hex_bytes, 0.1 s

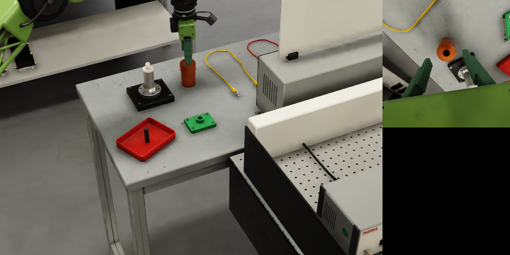R -47 1083 1654, 1 100 0, 12 0 -99, 70. Camera 1191, -2 64 77, 100 3 0

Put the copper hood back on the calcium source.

8007FA81980080080053B
